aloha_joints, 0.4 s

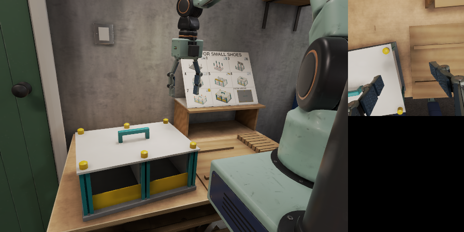R joints 35 38 57 95 -34 65 20, 536 40 289, 0 1 -100, 18 -98 0, 95. Torso joints 403. Base. Camera -166 328 453, 89 -32 -33, -32 -95 4
[0.613, 0.669, 0.987, 1.665, -0.602, 1.137, 0.351, 0.69, 0.403, 0.000, 0.000, 0.000]

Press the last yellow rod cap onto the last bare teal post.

[0.630, 0.657, 0.994, 1.668, -0.590, 1.150, 0.334, 0.73, 0.403, 0.000, 0.000, 0.000]
